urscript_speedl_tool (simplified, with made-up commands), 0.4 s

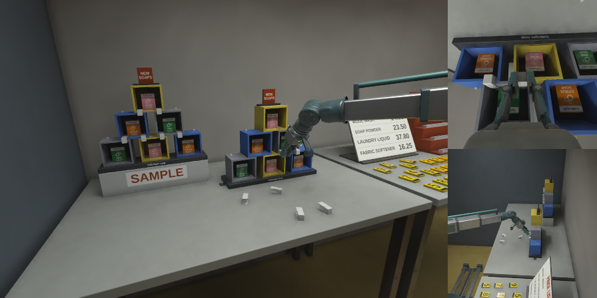R 251 268 854, -18 79 58, -95 0 -30, 17. Base. Camera 400, -1 27 96, 100 4 0

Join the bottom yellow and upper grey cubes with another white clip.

speedl(in_tool([-0.012, -0.011, 0.009, -0.19, 0.00, -0.25]), a=5)
rq_move(231)
set_base([0.000, 0.000, 0.000])
